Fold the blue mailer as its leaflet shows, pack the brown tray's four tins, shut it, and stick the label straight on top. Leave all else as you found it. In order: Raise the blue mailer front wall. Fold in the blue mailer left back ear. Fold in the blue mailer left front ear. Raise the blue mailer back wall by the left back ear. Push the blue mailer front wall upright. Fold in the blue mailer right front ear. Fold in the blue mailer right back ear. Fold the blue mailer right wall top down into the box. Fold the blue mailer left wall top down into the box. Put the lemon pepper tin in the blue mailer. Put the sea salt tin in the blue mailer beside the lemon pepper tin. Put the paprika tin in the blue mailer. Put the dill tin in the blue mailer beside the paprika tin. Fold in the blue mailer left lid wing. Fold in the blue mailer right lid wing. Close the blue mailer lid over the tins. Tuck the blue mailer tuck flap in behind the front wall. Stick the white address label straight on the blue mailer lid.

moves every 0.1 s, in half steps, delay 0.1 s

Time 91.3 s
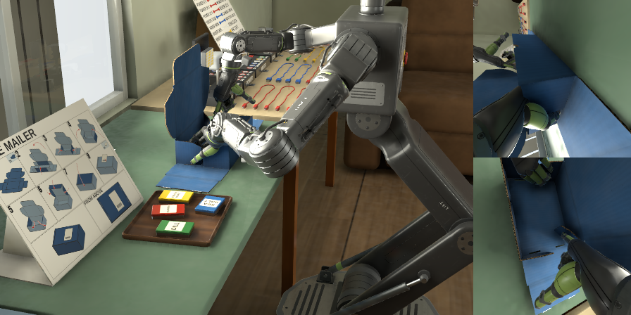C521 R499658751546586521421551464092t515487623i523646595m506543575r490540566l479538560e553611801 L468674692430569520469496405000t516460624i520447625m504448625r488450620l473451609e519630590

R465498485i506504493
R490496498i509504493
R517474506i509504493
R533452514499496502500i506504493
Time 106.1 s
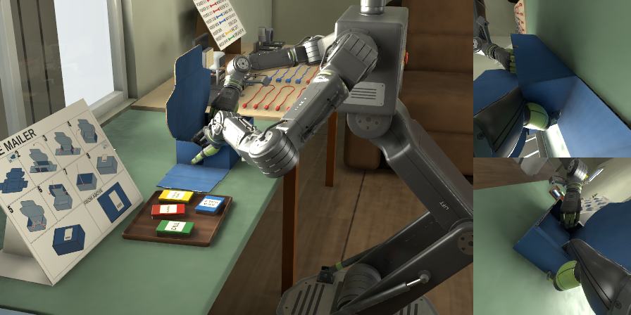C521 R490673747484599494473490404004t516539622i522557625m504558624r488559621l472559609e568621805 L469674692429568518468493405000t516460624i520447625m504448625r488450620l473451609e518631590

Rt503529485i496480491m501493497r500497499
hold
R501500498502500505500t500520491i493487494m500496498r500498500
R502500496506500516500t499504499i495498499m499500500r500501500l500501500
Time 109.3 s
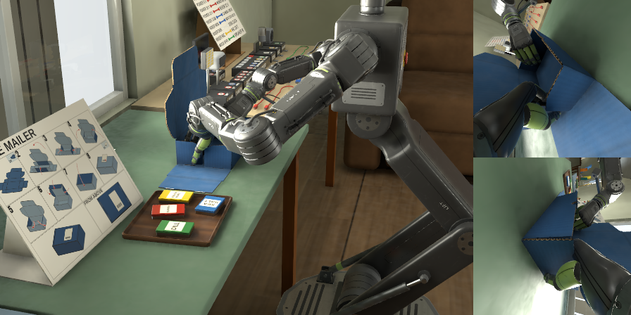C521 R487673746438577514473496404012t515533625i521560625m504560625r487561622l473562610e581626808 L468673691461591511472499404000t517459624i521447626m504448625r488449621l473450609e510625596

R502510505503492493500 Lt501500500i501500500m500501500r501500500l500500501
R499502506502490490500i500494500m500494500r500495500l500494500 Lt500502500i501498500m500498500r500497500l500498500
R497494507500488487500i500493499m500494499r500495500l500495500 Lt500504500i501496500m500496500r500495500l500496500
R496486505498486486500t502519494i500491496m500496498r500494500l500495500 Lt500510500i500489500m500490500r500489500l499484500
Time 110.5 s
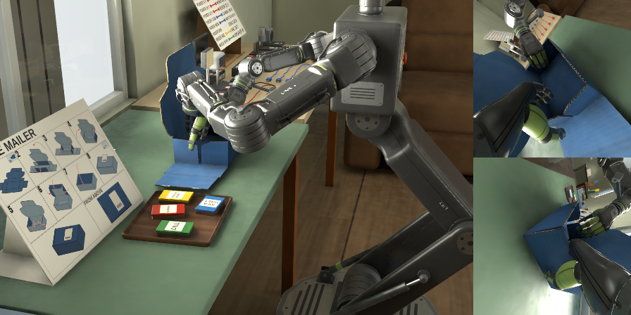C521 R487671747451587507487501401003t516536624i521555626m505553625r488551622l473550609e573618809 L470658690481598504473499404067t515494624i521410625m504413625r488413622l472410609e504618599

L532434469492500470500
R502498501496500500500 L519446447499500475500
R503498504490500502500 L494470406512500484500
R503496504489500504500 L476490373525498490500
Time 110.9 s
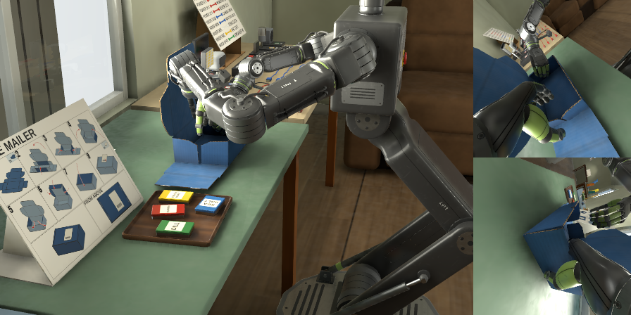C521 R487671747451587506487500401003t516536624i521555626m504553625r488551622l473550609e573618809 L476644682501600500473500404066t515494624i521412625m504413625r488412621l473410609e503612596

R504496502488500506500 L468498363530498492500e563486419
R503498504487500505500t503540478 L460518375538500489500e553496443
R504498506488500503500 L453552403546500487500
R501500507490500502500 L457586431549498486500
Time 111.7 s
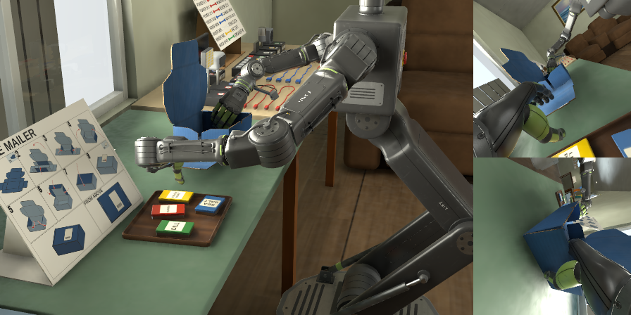C521 R487671748448585495488487402003t516536624i521555626m504553625r488551621l473550609e577620810 L464665649516584551479554418066t515494624i521412625m504413625r488412621l473410609e517623585

L516510550
L513508542e497506507
L509504524
R501496498
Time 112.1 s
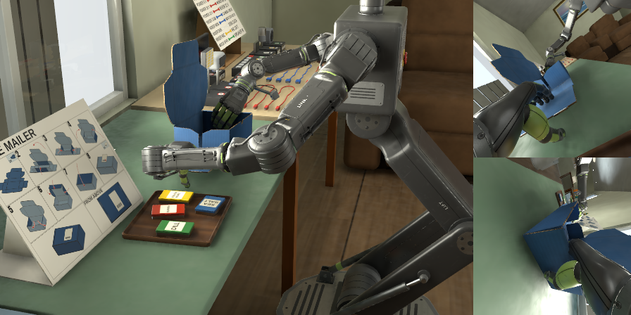C521 R488671748448585495488487402003t516536624i521555625m504553625r488551622l473550609e578620810 L467669659517583552479555419066t515494624i521412625m504413625r488412621l473410609e517627588

R501496498497500501500t502540478l501499499
R503496499
hold
hold
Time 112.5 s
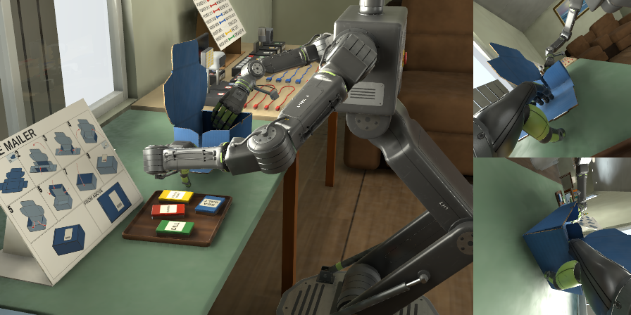C521 R487671748448585495488486402003t516536624i521555625m504553625r488551622l473551609e577620810 L467669659517584552480555419066t515494624i521412625m504413625r488412621l473410609e517627588

hold
hold
R504496502
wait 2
R503498499
hold
R502502496504500500500
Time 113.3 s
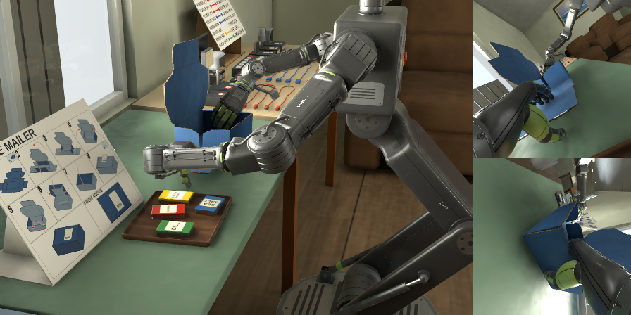C521 R488671748448585495488486402003t516536624i521555626m504553625r488551622l473551609e578620810 L467669660517584552479555419066t515494624i521412625m504413625r488412621l473410609e517627588

R501504494512500499500
R500506491515500496500
R500504491516500494500t501540478
R501504494512500497500
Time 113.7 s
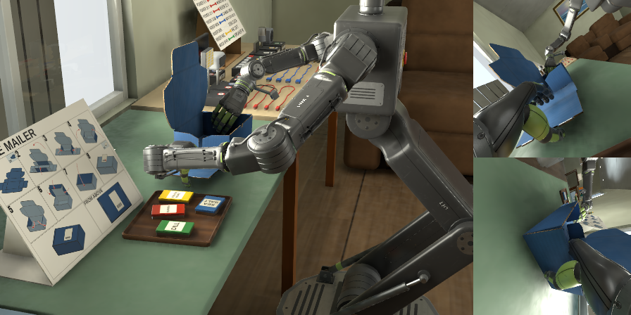C521 R487672747449586501488494401003t516536624i521555626m504553625r488551621l473550609e575619810 L467669659517584552479555419067t515494624i521412625m504413625r488412621l473410609e517627588

hold
hold
R502496501 L504496502t500499500
hold
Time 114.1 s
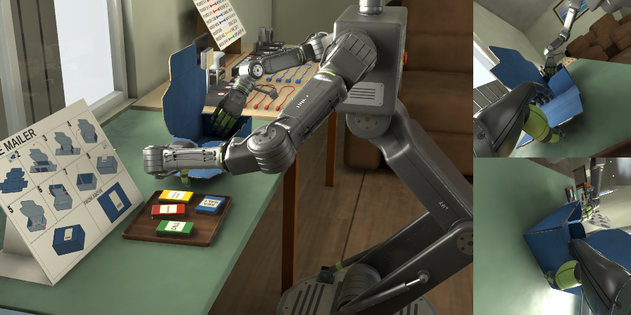C521 R487673747451587506487500401003t516536624i521555626m504553625r488551621l473550609e573619809 L467669659517584552479555419067t515495624i521412625m504413625r488412621l473410609e517627588

Rt501535483i498479490m501492496
Rt499516495i499491497m501496499r500498499 Lt500498501
Rt500499500i500501500m500501500r500501500l500501500
Rt500498500i500503500m499503500r500503500l499502500
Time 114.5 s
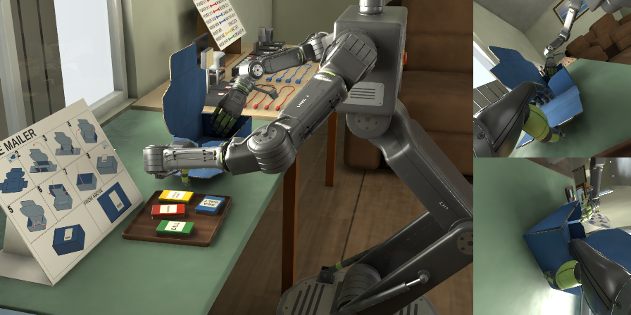C521 R487673747451587506487499401004t516535625i521555626m504553625r488551621l473550609e573619809 L467669660517584552480555419067t515494624i521412625m504413625r488412621l473410609e518627588

Rt500496499i500505499m499505499r500505500l499505500
Rt499488499i500515500m500514500r500514500l499519501
Rt499477499i500522500m500522501r500525500l500527501
Rt499482500l500522501
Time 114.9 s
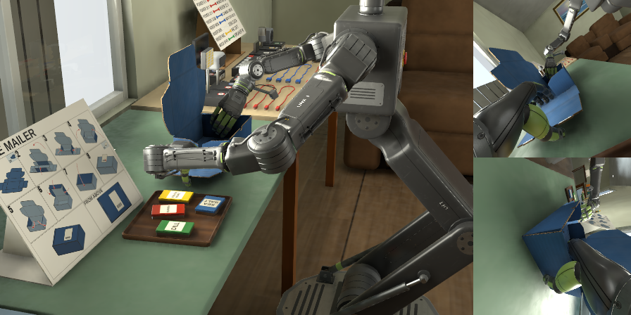C521 R487673747450587506487499401024t515526624i521566626m503564625r488561621l472563610e573619809 L467669660517584552479555419066t515493625i521412625m504413625r488412621l473410609e518627588

Rt500492500m500511500r500513500l501513499 Lt500500499
Ri500502500
Rt500502500m501502500l500503499
hold
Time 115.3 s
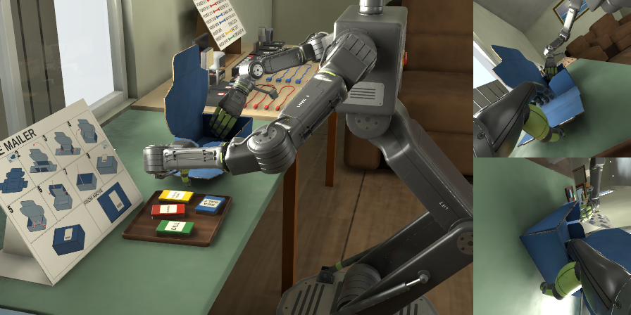C521 R487673747450587506488499401051t515513624i521579626m503579625r488579622l473581609e573619809 L467669660517584552479555419066t515493624i521412625m504413625r488412621l473410609e518627588

R502500501501500498500
R500500500500504491500
R498498499499508484500e478490496
R498498499499510479500 Lt501500500
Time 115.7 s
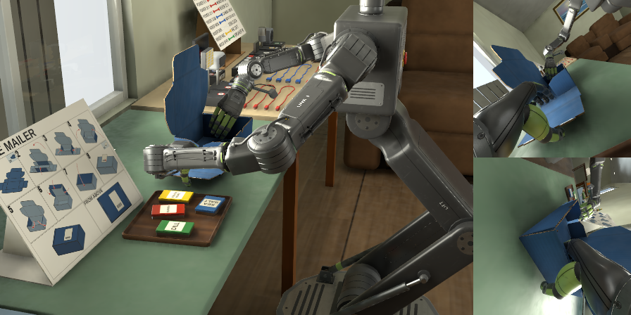C521 R487673747454589507486500401050t515514624i521579626m504579625r488579622l472582609e572619809 L467669660517584552479555419066t515493624i521412625m504413625r488412621l473410609e517627588

R499498497498512477500
R499500497498512477500
R496498498497510479500
R498500499497510479500
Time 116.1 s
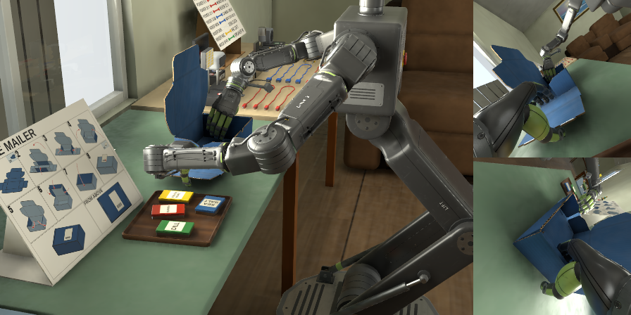C521 R487673746471595508478502403050t515514624i521579626m504579625r488579622l472582609e567617807 L467669660517584552479555419066t516494624i521412625m504413625r488412621l473410609e518627588

R498500499498510477500 Lt499500501
R496500498498506477500
R497502496498502477500
R497504496498500477500
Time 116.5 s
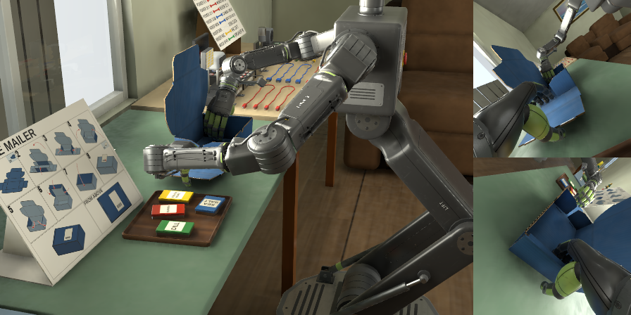C521 R487674746488599508473504404050t515514624i521579626m504579625r488579622l472582609e561617804 L467669660517584552479555419067t515494625i521412625m504413625r488412621l473410609e518627588

R497504496499500475500
R499504497499500484500
R503502499499500493500i500502500
R504502502i500503500
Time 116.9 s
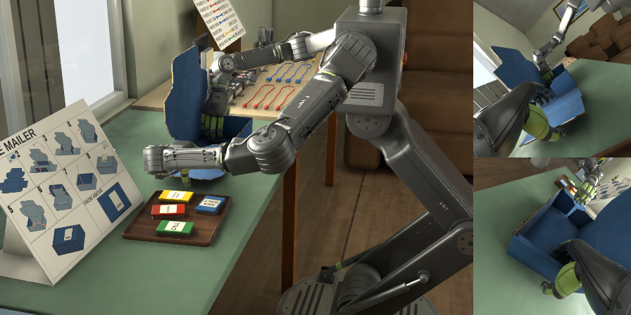C521 R486674745502600506474506404049t515514624i521577625m504579625r488579622l472582609e555617800 L467669659517584552480555419067t515494625i521412625m504413625r488412621l473410609e518627588

Ri500503500 Lt500499499
R502502501502500501500i500503500
hold
hold
R502508501m499501500
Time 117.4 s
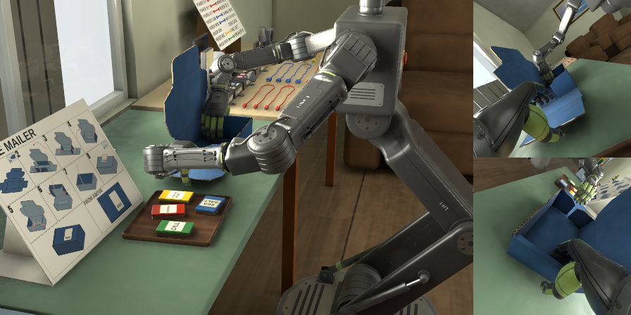C521 R486674745502600506474507404050t515514624i521579625m504579625r488579622l472582609e555617800 L467669659517584552479555419066t515494624i521412625m504413625r488412621l473410609e518627588

R502512501
R504518502
R504522502
R503524504i500504501m500502501
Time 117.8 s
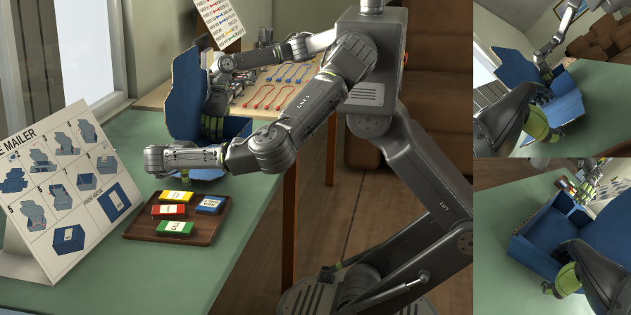C521 R486675745502600505474505404048t515514624i521578625m504578625r488579622l472582609e555617799 L467669659517584552479555419066t515494624i521412625m504413625r488412621l473410609e517627588

R505526504i500505501m500503501
hold
Ri499507501m500504501 Lt500500501
hold
Ri499508502m500505502 Lt500499501
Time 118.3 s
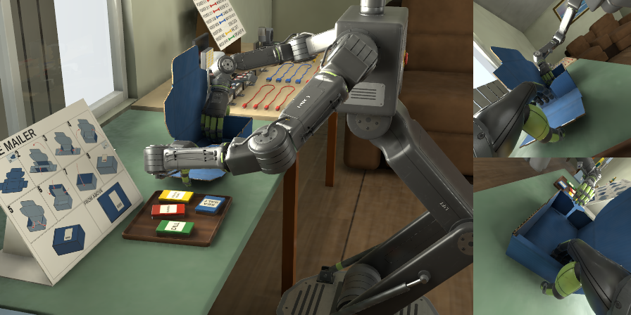C521 R486675744502600504474504404048t515514624i521577624m504577624r488579622l472582609e555618799 L468669659517584552479555419067t515495624i521412625m504413625r488412621l473410609e517627588

R505526504m500505502
R505528504i499509502 L497484512506502501500
R505530504i499509501m500505501 L493466528515504501500
Ri499510501m500505501 L495456538520502501500
Rm500505501 L502456538519500498500t500497499
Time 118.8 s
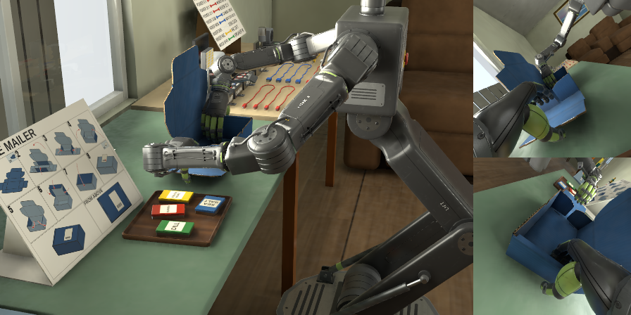C521 R486675745501600504474504404048t515514624i521577625m504579625r488579622l472582609e555618799 L467665662517581557478559422067t515495625i521412625m504413625r488412621l473410609e517627589

Rm500505501 L507458541515500496500
Ri499511500 L511462543513500495500
Ri499512500 L513466548511500496500e497500505
L512470550505500498500
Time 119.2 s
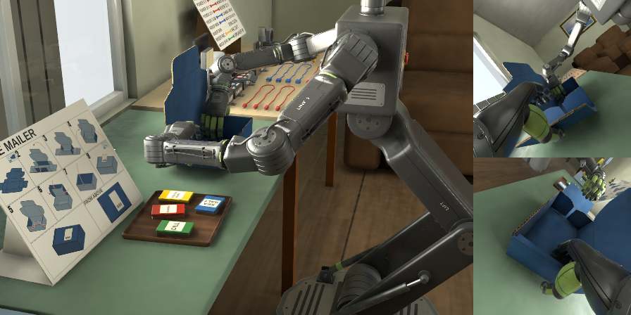C521 R486675745501600503474504404049t515514624i521577625m504579625r488579622l472582609e555618799 L469656670519573566479568430067t515494624i521412625m504413625r488412621l473410609e516629591

Ri499512501 L513470553503500499500
L514474553
Ri499513501m500504502 L516476554t501497501
L515478556t501497501
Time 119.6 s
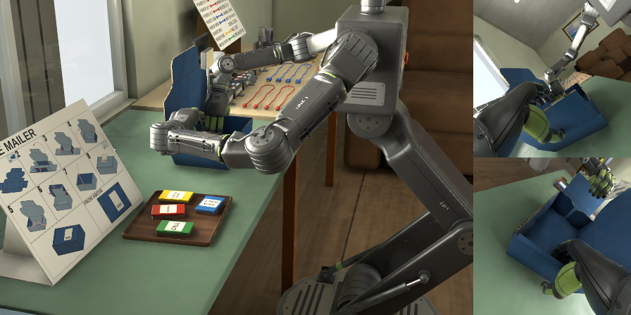C521 R486675745501600503474504404050t515514624i521578625m504580625r488579622l472582609e555617799 L472650681520571568480570432067t515494624i521412625m504413625r488412621l473410609e515629592

L514480555
L514484555
Ri498513500 L511490538t500497500e490500511
Ri498514500m500503501
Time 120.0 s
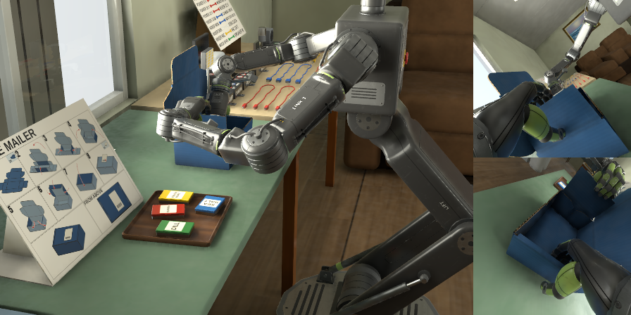C521 R486675745501600503474504404050t515514624i521578626m504580625r488579622l472582609e555617799 L475646693520571567480570432066t515494625i521412625m504413625r488412621l473410609e513630596

hold
L498500504t500493500
Ri498515500m500502502 L497500501i500503500m500502500r500503500l500502500
L489488468497500501500i500504500
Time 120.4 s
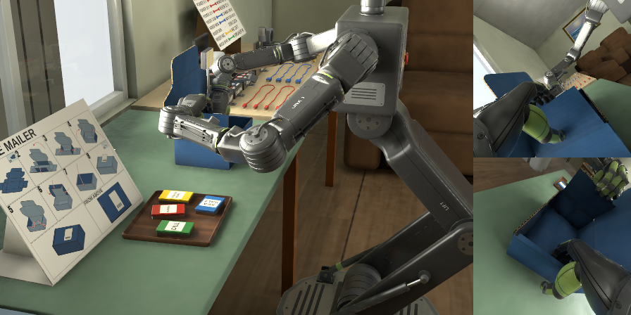C521 R486675745501600503474504404050t515514624i521578625m504580625r488579622l472582609e555618799 L476645694520571567480570432069t515497624i521413625m504413625r488412621l473411609e513630596

L477472427489500504500t501482500i500509500m500505500
Ri499515500 L469462403485500504500t501488500i500506500m500503500r500505500l500505500
L467464398485500504500t500502500i500498500m499500500r499500500l499500500e505450456
L468482396485500504500t499509500m500498500r500499500l500499500e505454462
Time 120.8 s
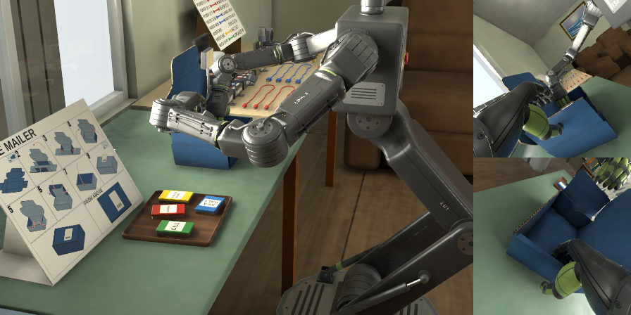C521 R486675745501600503474503404050t515514624i520580625m504580625r488579622l472582609e555618799 L471639679518577562478564426049t516483624i521420625m504417625r488417621l473416609e513624590

Rm500502501 L467500393485502504500t499508500r500498500l500497500e507464470
L468516396486502502500t500502500
L467526398488500503500
L473550412490500502500
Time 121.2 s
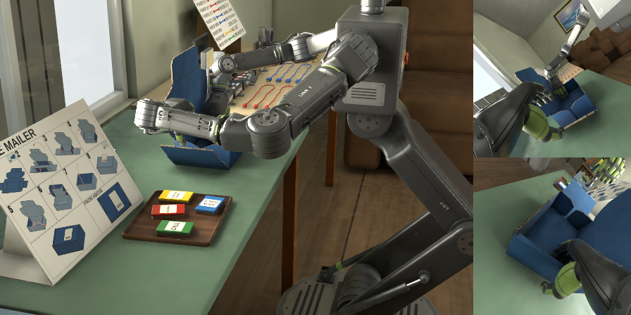C521 R486675745501600503474503404051t515514624i520580625m504580625r488579622l472582609e555618799 L464640656516583553476556420061t515491624i521415625m504415625r488415621l472412609e515616583

Ri500512499 L480576435
Rm499501501 L492596480
Ri501512500 L504600524e498534523
L514560551503500499500
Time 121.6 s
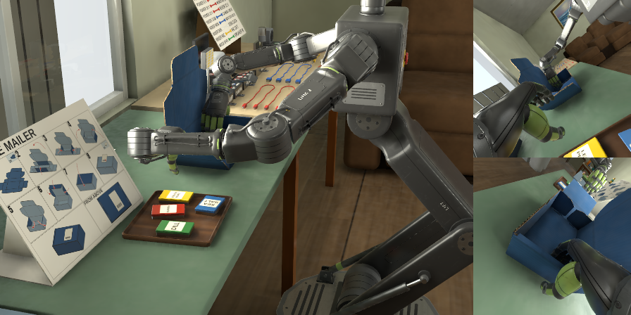C521 R486675745501600503474504404051t515514624i520580625m504580625r488579622l472582609e555618799 L461657646515584551476554419061t515491624i521415625m504415625r488415621l472413609e515619585

L516508559507500499500
Ri501511501 L516478559510500498500
L516470559510500498500
L515470558511500496500
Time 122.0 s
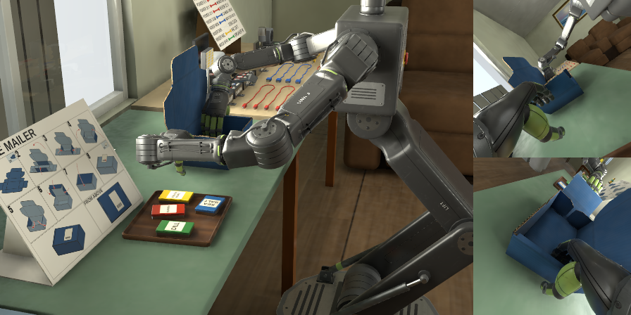C521 R486675745501600503474503404051t515514624i521581625m504580625r488579622l472582609e555618799 L465659658516581556477558422061t515491624i521415625m504415625r488415621l472413609e516624587

L516472559511500496500
Ri501510501 L516476559510500498500m499500500
L517480561508500497500e496506509
L516484561508500497500
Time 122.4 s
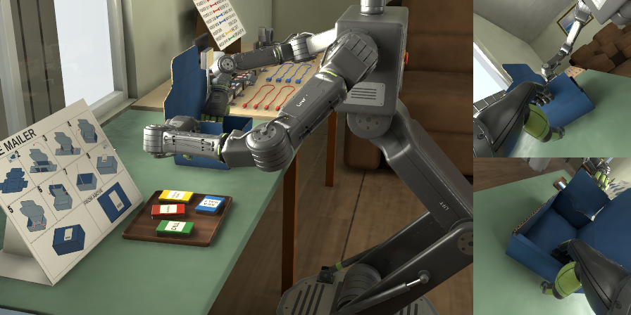C521 R486675745501600503474503404051t515514624i521580626m504579625r488579622l472582609e555618799 L468653670518577561478564426061t515491624i521415625m504415625r488415621l472413609e516626589

L516488561508500497500
Ri501510500 L518498564508500497500
L518508564505500498500
Ri501509500 L516518559500500500500m501500500
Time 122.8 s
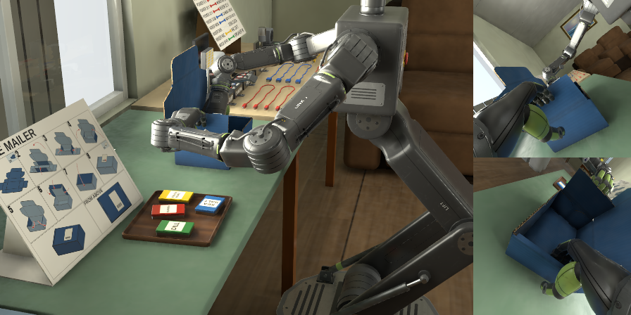C521 R486675745501600503474503404051t515514624i521580626m504579626r488579622l472582609e555618799 L472651684520573565479568430060t515491624i521417625m503416625r488415621l472413609e515629593

L514526553494500504500i500497500
L509526542482500505500m501498501e487494514
L505520527472500507500e480476506
L499514515469498510500m500498501
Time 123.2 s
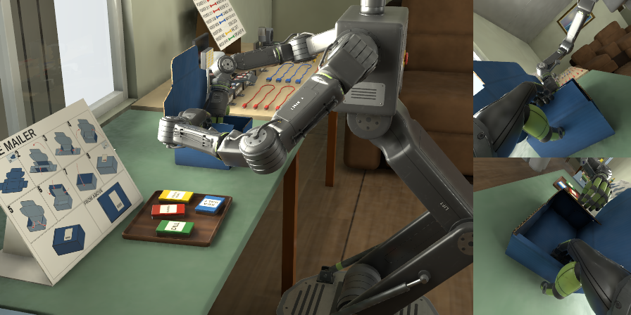C521 R486675745501600503473503404050t515514624i521580625m504579625r488579622l472582609e555618799 L475656693518579559477562425062t515492624i521415625m505416625r488415621l472413609e513631598

L499514515469498510500
Ri500508500 L497510512477500507500i500501500m499499500
L497506505
Lt499497500
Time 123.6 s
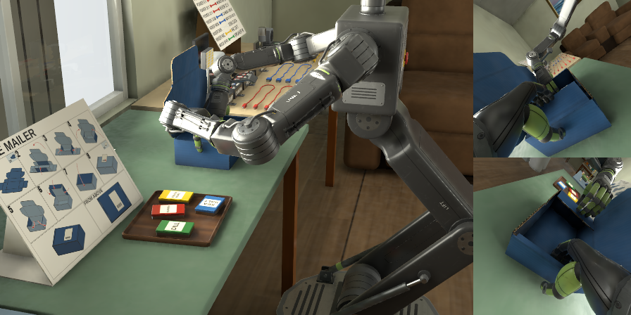C521 R486675745501600503473503404050t515514624i521580625m504579625r488579622l472582609e555618799 L475659695513589544475545415064t516493624i521415625m504414626r488415621l472413609e509626598

hold
Ri501508501 Lt499499500i500504500m500503500r500504500l500503500
L498508504490500502500i500506500m500505500r500505500l500505500
L497518505479500508500t499500500r500505500
Rm499503501 L495522506472500509500i500505500m500505500r500505500l500504500
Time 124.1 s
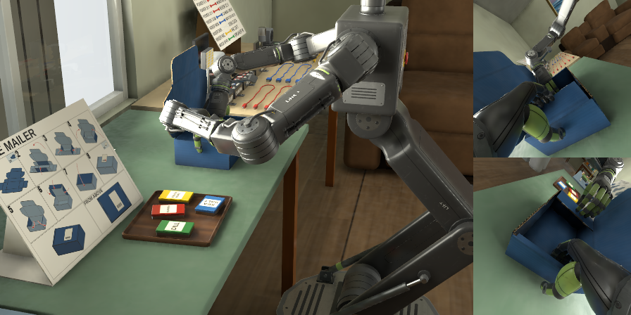C521 R486675745501600503473503404050t515514624i521580625m504579625r488579622l472582609e555618799 L475659695512590541474543413062t515493624i521418625m504415625r488418621l472416610e508625599

Ri500507501 L494522504472500509500i500505500m500505500r500505500l500504500
L495522502474500508500t500491500i500503500m500501500r500503500
L496522500480500506500l500502500
Rm500502501 L496522500482498505500t501491500i500503500m500501500r500502500l500503500
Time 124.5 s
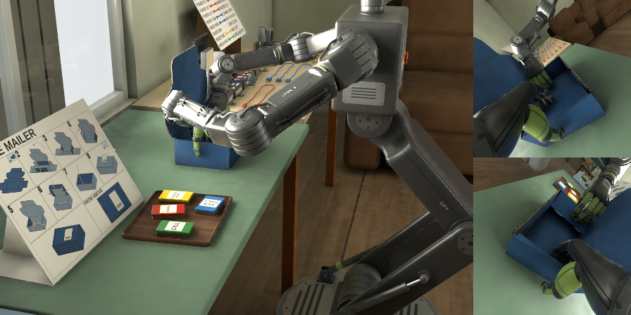C521 R486675745501600503473503404051t515514624i521580625m504580625r488579622l472582609e555618799 L474664695506597522472523407055t515491624i521423625m504420626r488424622l472421609e504622602

Ri501506501 L496524498481498507500t500494500i500505500m500503500r500504500l500504500
L496522498482500509500t500495500i500506500m500504500l500504500e490488506
L499522497486500511500t500495499i499506499m500504499r500504500l500504500e492488503
L500520496488500512500t500495499i500505499m500504499r500504500l500504500
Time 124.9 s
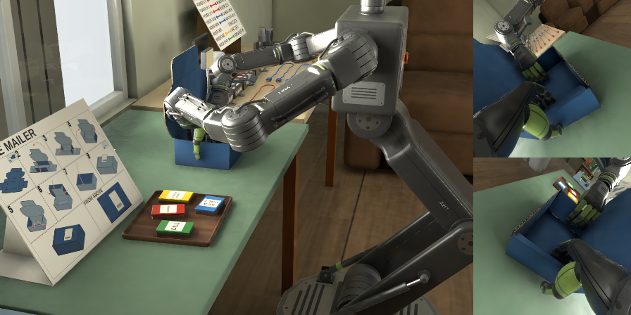C521 R486675745501600503473503404050t515514624i521580625m504579625r488579622l472582609e555618799 L473669694501600509472509405045t515484625i521426625m504422626r488427622l472425609e502620604

Ri500506501 L499520493490500513500t500495500i500505500m500504500
L498512495496500509500t500496500r500503500l500503500
Ri500505501 L499504493502500505500t500495500m500503500r500503500l500503500
L497500492505500503500t500494499i500505500m500503500r500504500l500504500
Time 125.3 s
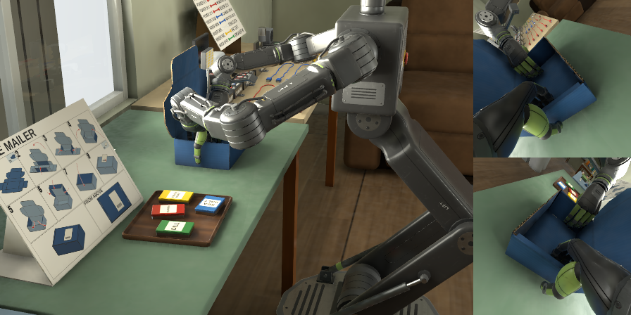C521 R486675745501600503473503404050t515514624i521580626m504579625r488579622l472582609e555618799 L473672693493600503471501404036t515479624i521430625m504427625r488431621l472429609e501619604

L497500492506500501500t500493499i500506499m500504499
L497498492508500502500t500493499i500507499m500504500r500502500l500503500
L497498492507500503500t500492499i499508499m500504500r500502499l500503500
L498498490505502503500t501492498i499509498m500504499r500503499
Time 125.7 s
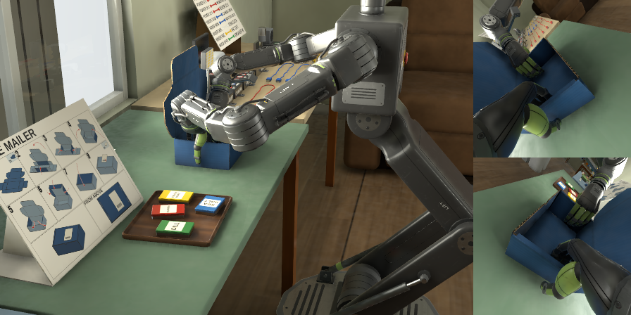C521 R486675745501600503473503404050t515514624i521580626m504579625r488579622l472582609e555618799 L472672692492599508471505404027t515473623i521432625m504431625r488434622l472433609e503619601

L496498489505500503500t501491498i499512497m500505499l500503500
Ri500504500 L495498491506500501500t501491498i500513497m500506499l500503500
L496496489506500501500t501490498i500514497
L496498489504500502500t501490497i500514496m500506498r500504499
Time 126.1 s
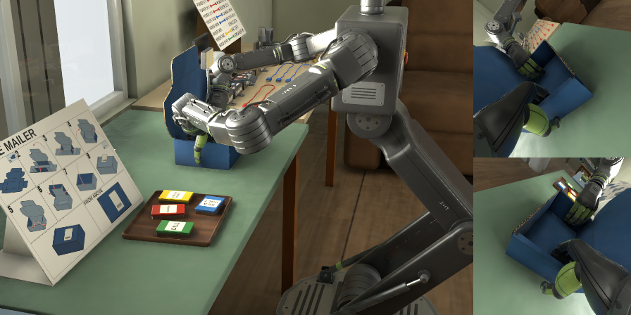C521 R486675745501600503473503404051t515514624i521580626m504580625r488579622l472582609e555618799 L472672691490599512470509405023t515470623i521432626m504432625r488434622l472437609e505620599

Lt501489497i499515496m500506498l501502499
Ri500502501 Lt501488496m500507497
Ri500501501 L497498496t501486496i499516496r501504499
Ri500500501m500500501 Lt501485495i499516495
